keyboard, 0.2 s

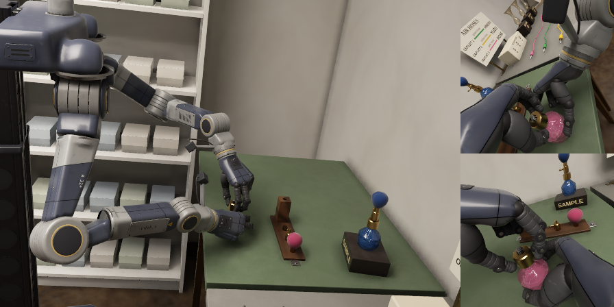R 81 666 1103, 9 57 82, 99 0 -10, 52, tips 16 14 124, 24 81 125, 7 81 125, -10 43 55, -22 42 50. L 81 615 1107, 11 99 -3, -58 8 81, 31, tips 15 -24 124, 24 -69 125, 6 -70 125, -10 -43 56, -22 -42 51. Base. Camera 697, 4 38 92, 99 -11 0

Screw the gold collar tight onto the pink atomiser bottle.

R> x15 L> d1 f1 q18 thumb 0 1 0 ring 1 1 4 little 0 2 3
